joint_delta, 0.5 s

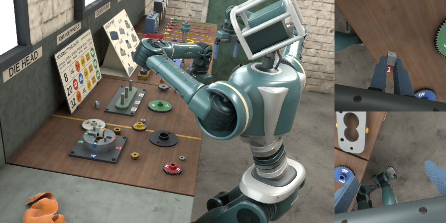R joints 139 67 -127 93 -72 98 -137, 430 -417 180, 0 0 -100, -36 -93 0, 110. L joints 110 6 -97 105 -73 81 -4, 330 -54 96, 1 1 -100, 98 -18 1, 12. Torso joints 328. Base. Camera -447 1123 760, 54 -70 -47, -75 -65 9

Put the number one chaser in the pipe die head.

R500500500499500501500500 L525724533615526571270488 B500500500
